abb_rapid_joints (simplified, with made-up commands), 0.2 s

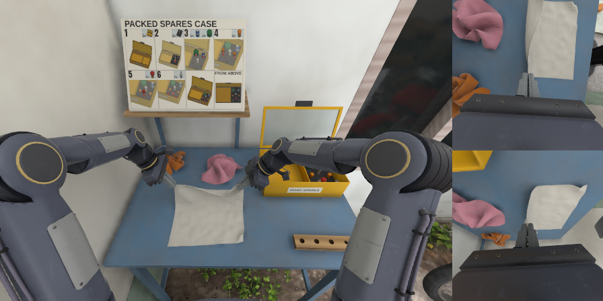R joints -4 37 2 93 19 48 81, 508 -55 120, 3 58 -81, -100 0 -4, 2. L joints -3 30 -13 90 11 59 -104, 506 202 134, 3 -39 -92, -100 0 -4, 1. Torso joints 475. Base. Head 0 41. Camera 57 0 697, 75 0 -66, 0 -100 0
T_ROB_R: MoveAbsJ [-4.4,37.2,1.6,93.4,19.4,47.6,81.4], v10, fine, tool0;
T_ROB_R: g_MoveTo 1.9;
T_ROB_L: MoveAbsJ [-3.5,30.2,-12.7,90.3,11.0,58.8,-104.0], v10, fine, tool0;
T_ROB_L: g_MoveTo 1.2;
Set_torso [475.3];
Set_base [0.0,0.0,0.0];
Set_head [0.1,41.4];

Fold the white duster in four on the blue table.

T_ROB_R: MoveAbsJ [-4.1,35.1,2.2,97.9,19.9,44.2,79.8], v100, fine, tool0;
T_ROB_R: g_MoveTo 0.0;
T_ROB_L: MoveAbsJ [-3.3,27.0,-12.4,95.8,11.0,54.7,-105.4], v150, fine, tool0;
T_ROB_L: g_MoveTo 0.0;
Set_base [0.1,0.2,0.0];
